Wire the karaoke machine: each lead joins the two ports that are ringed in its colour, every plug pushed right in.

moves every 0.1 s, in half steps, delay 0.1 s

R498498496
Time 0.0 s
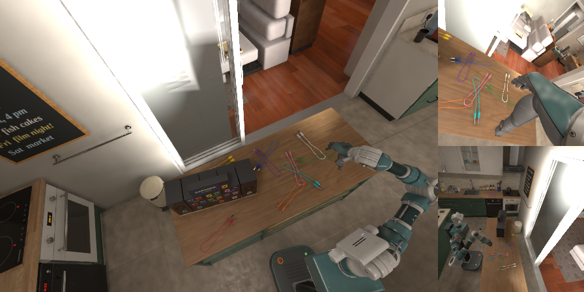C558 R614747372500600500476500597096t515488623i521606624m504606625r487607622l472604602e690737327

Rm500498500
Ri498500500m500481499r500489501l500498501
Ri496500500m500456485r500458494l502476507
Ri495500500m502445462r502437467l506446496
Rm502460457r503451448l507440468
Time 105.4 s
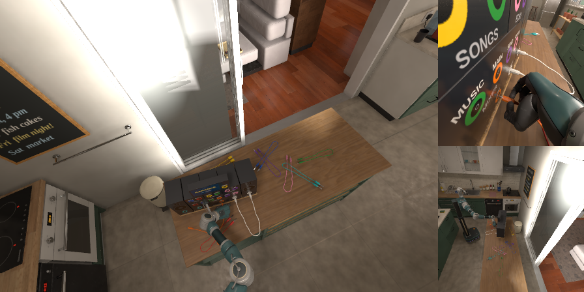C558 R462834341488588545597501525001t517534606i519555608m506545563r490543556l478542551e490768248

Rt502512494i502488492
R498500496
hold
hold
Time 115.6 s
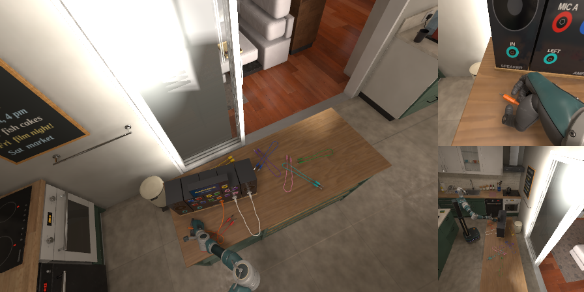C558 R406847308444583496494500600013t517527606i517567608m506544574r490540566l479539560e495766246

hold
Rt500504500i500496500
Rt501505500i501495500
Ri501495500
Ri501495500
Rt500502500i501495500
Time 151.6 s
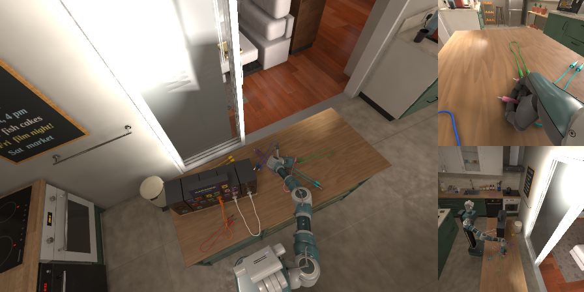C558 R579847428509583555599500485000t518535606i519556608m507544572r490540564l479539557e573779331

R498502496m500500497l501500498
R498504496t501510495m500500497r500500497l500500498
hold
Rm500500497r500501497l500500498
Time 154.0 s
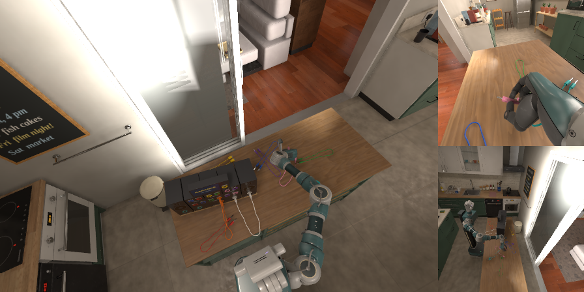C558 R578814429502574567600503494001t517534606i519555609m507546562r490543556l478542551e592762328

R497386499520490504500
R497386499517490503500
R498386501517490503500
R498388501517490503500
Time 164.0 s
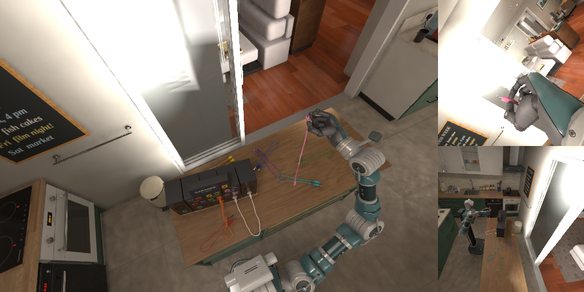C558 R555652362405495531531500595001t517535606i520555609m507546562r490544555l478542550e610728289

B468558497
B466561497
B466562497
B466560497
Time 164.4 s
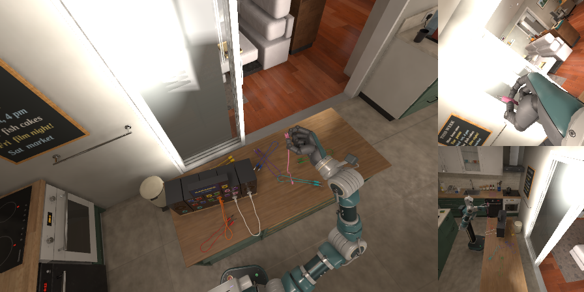C558 R534652346405495531531500595001t517535606i520555609m507546562r490544555l478542550e589729272

B468557497
B470553497
B474547498
B479539498
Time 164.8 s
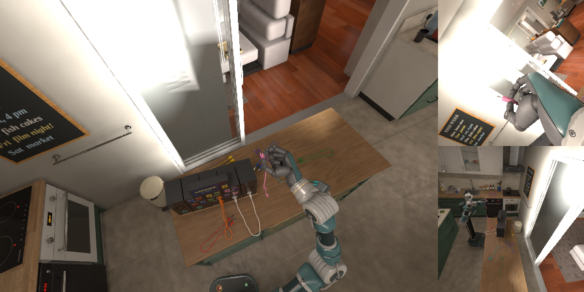C558 R513652329405495532532500595001t517535606i520555609m507546562r490544555l478542550e567729255

B483530499
B488521499
B494511500
B499506500
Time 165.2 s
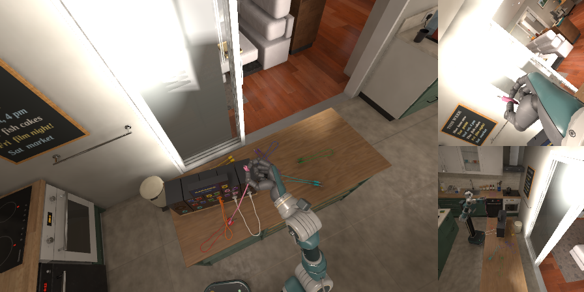C558 R501652320406495533533500595001t517535606i520555609m507546562r490544555l478542550e555729246

B501508499
B501518499
B502529499
B502540499
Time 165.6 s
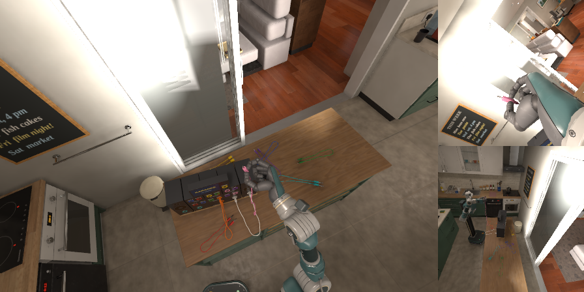C558 R500653320406495533533501594001t517535606i520555609m507546562r490544555l478542550e551729245

B502548499
B502555498
B503560498
R503500496500500500500 B504565498
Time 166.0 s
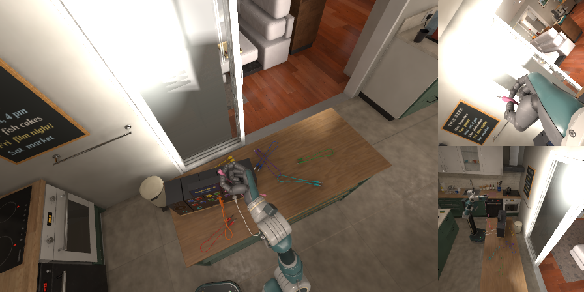C558 R479652318406495533533500594001t517535606i520555609m507546562r490544555l478542550e533728244

B504568498
B504571498
B504573497
B504574498
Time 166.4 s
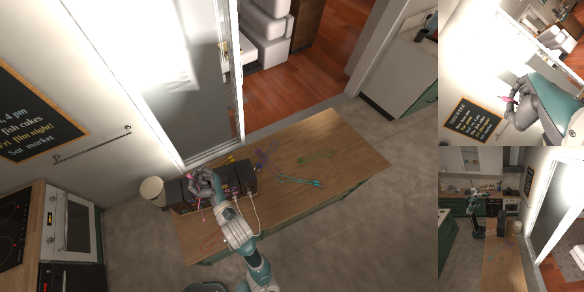C558 R453652316406495533533500594001t517535606i520555609m507546562r490544555l478542550e506728241

B504572498
B504569498
B504565497
B504561498
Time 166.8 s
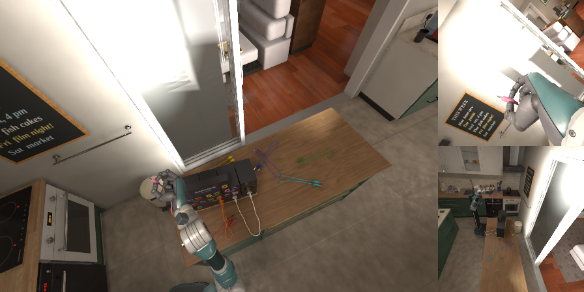C558 R424652314406495534534500594001t517535606i520555609m507546562r490544555l478542550e476729239

B503555498
B503547499
B502539499
B502530499
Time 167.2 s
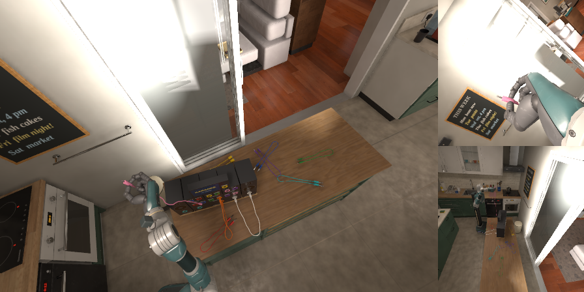C558 R401652313406495535535500594001t517535606i520555609m507546562r490544555l478542550e454729238

B501521499
B501511499
hold
hold
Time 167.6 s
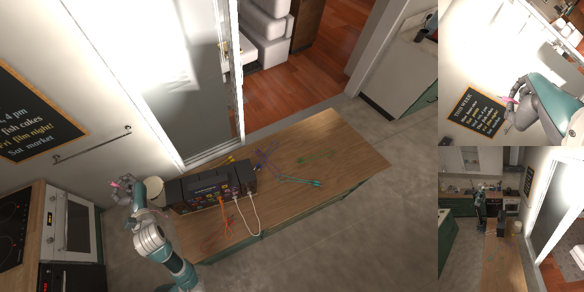C558 R392652313406495535535500594001t517535606i520555609m507546562r490544555l478542550e444729237

hold
hold
hold
hold
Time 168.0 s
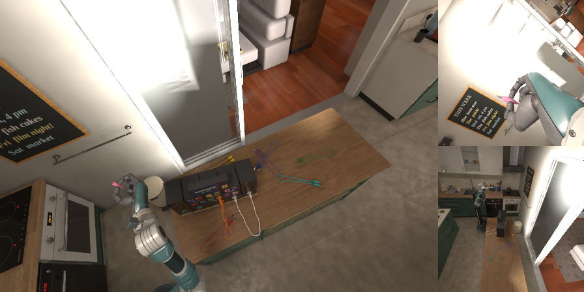C558 R393652313406495535535500594001t517535606i520555609m507546562r490544555l478542550e444729237

hold
hold
hold
hold
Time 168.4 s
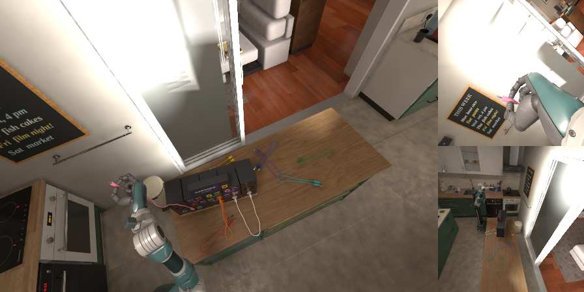C558 R393652313406495535535500594001t517535606i520555609m507546562r490544555l478542550e444729237

hold
hold
hold
R496498496
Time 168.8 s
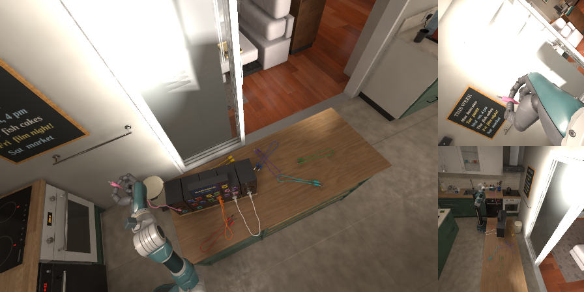C558 R393652313406495535535500594001t517535606i520555609m507546562r490544555l478542550e444729237

hold
R496506496
R496518497499500498500
R499538498498500496500
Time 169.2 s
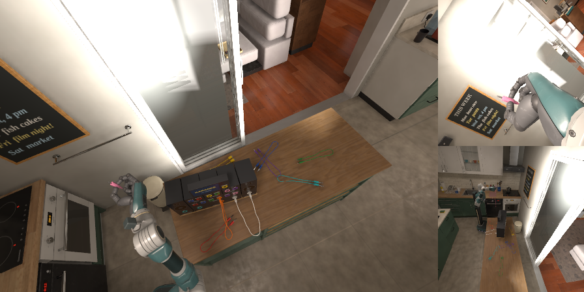C558 R392652313406495535535500594001t517535606i520555609m507546562r490544555l478542550e444729237

R501562497497500495500
R503586496497500495500
R502602495495502494500
R500610496494502492500
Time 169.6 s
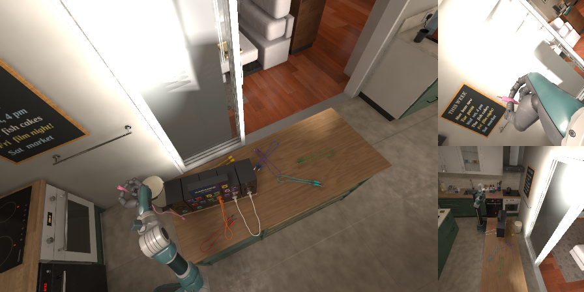C558 R393665313406498535535501594001t517535606i520555609m507546562r490544555l478542550e449736233

R498612496494500492500
R499612498496500491500
R501612497496500491500
R503612496494500492500
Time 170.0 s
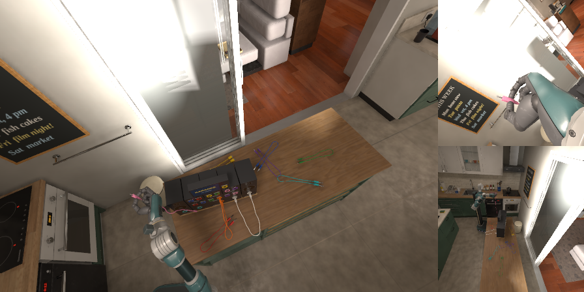C558 R393688313407504536536503593001t517535606i520555609m507546562r490544555l478542550e456747223

R506610495493500490500
R515604495494502487500
R529594490494500483500
R548584485492500479500
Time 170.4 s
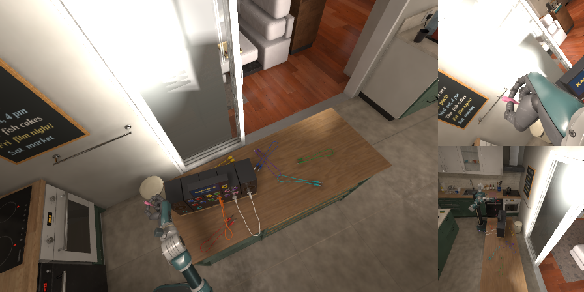C558 R396711312408512536537504593001t517535606i520555609m507546562r490544555l478542550e460753211

R565574478490500476500t501508496i500492495r500500501
R575566476489500474500t501507497
R580562476488500472500t501508496e504508455
R581562479488504472500t501507497e503508462
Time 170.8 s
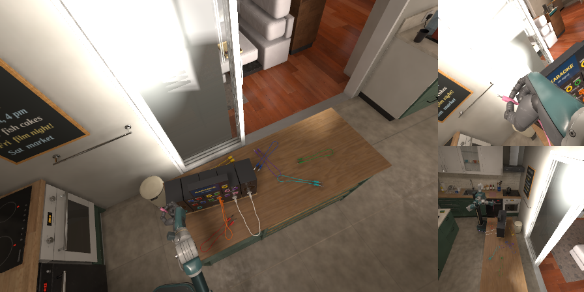C558 R408728309411528535538504592001t517535606i519555609m507546562r490543556l478542550e461754199

R581564484487508473500e503506465
R580566489486514476500t501508496e502504468
R580568498486522480500e500504473
R578570503485528483500
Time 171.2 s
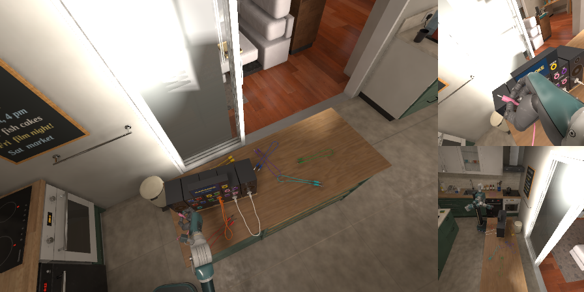C558 R426742306420547536544505590001t517534606i519555609m507546562r490543556l478542550e462755192

R578572508483530484500
R578572508483532484500t501509496i502491495
R579572510483532484500t501511495i502490494
R578570508484532486500t501512494i503488493
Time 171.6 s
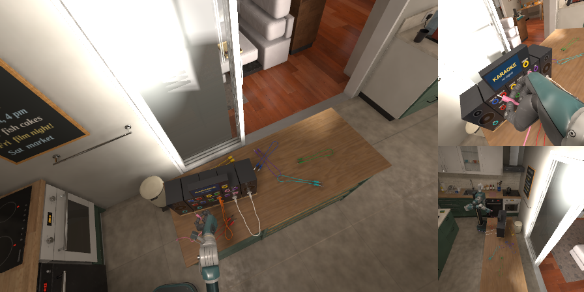C558 R443757308434560545562509578001t517535606i519555609m507546562r490543556l478542550e461755188

R577570511484532486500t501513493i503487491
R575570511485532483500t501515492i503486490
R574572514485532483500t501515491i503485489
R570574519484532486500
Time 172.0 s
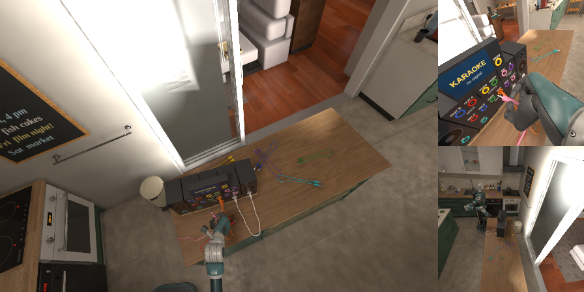C558 R460773311451571551578510561001t517535606i519555609m507546562r490543556l478542550e462754189

R564574528485530488500i503485490
R555576542487526487500
R547578553489524488500
R541580560489524488500
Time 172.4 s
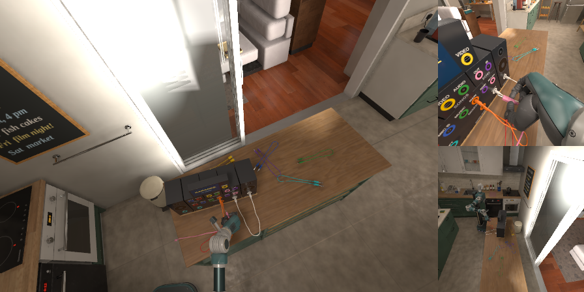C558 R475789317469580551590508543000t517535606i519555609m507546562r490543556l478542550e462755198

R539578563487524488500
R534574563488522490500e479522600
R527564563491520491500
R517544556496514491500
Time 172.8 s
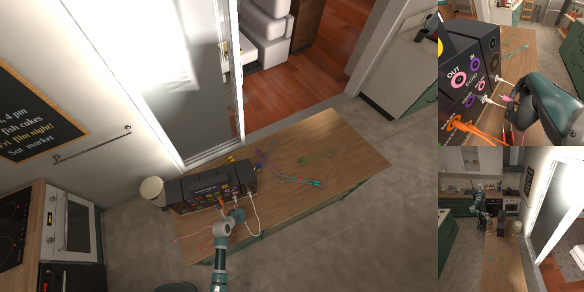C558 R484806330483586547596504528000t517535606i519555609m507546562r490543556l478542550e459759216

R505530549496510493500
R498514537
R495502525t502513493i503487491
R495496512t501509496i502491494r500500499
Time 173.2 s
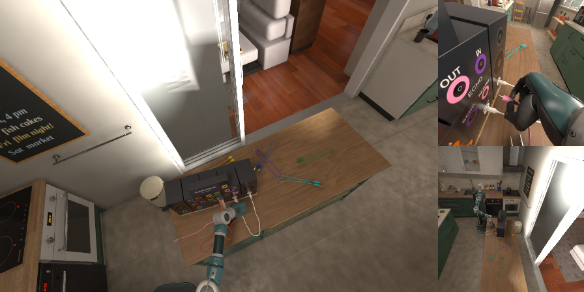C558 R487814341490589545598501520000t517535606i519555609m507546562r490543556l478542550e453762230

Rt501507496i502492495
hold
hold
hold
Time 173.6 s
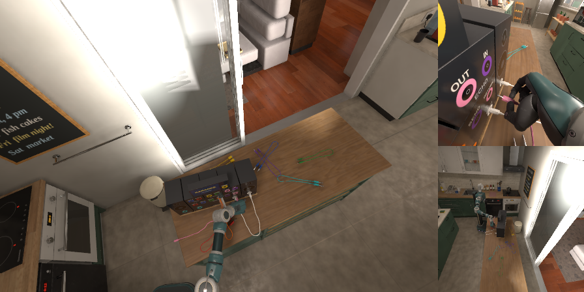C558 R487813342490588546598500520001t517535606i519555609m507546562r490543555l478542550e452763232

hold
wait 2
R498500501
R497502504
R495502507
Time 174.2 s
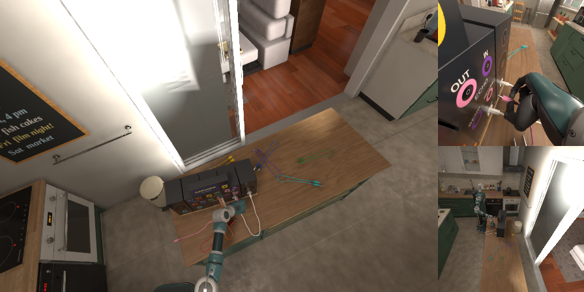C558 R487814343490588546598500520001t517535606i520555609m507546562r490543555l478542550e452763232

R495502507501498502500
R495502507
R496502504
R496500504
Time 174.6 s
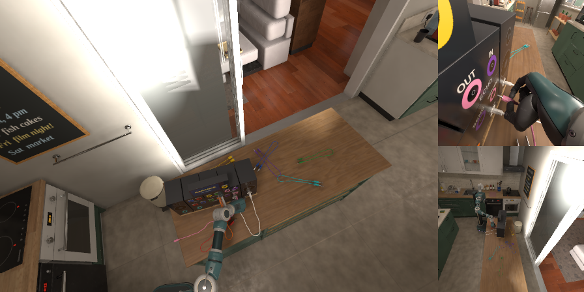C558 R486815345489588546598501521001t517535606i520555609m507546562r490543555l478542550e451763234

R496498504
R496498504
R496496504
R496496504
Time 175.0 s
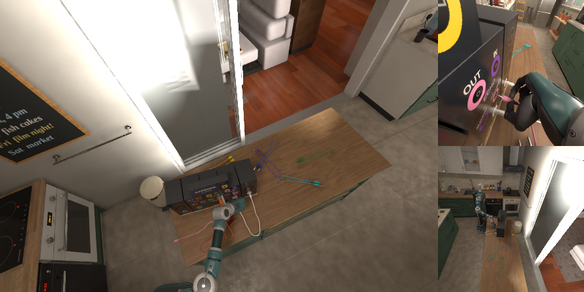C558 R486815346489588546598501521001t517535606i520555609m507546562r490543555l478542550e450764236

R496496504
R496496504
R496494502
R496492502503500501500
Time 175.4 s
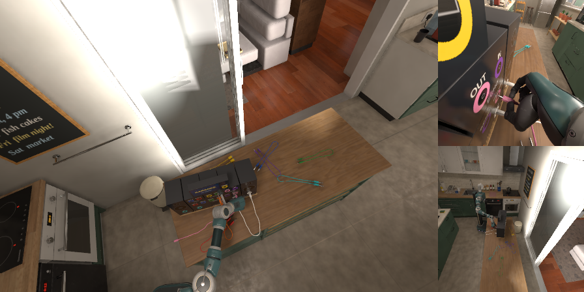C558 R486814348489588546598501521001t517534606i520555609m507546562r490543555l478542550e449764238

R496492502t501510495i501491494
R495492503t501511494i501489493
R495490503t502513493i502488492
Rt503514492i501487491
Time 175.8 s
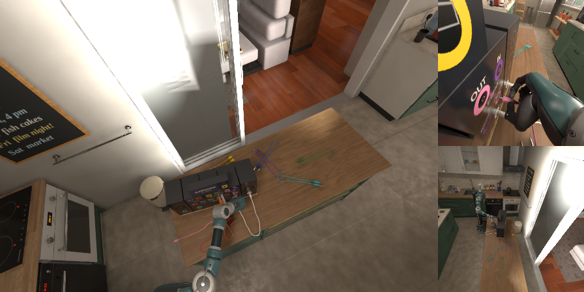C558 R486814348489588547598501521001t516535606i521555609m507546562r490543555l478542550e449764238

Rt504515492i501485490
R498498496
R497500499
hold
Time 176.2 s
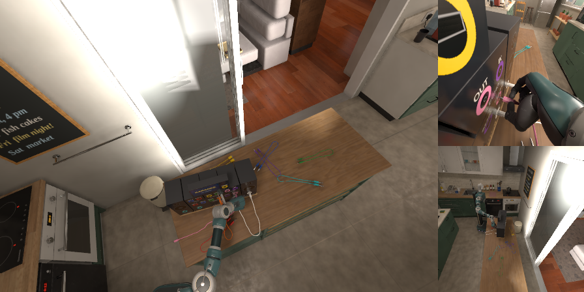C558 R486813348489588547598501521001t516535606i519555609m507546562r490543555l478542550e449764238

hold
hold
hold
Rt504518490i503483488r500500501
R496496500503500501500t505524484i504478482m500499501l500500501
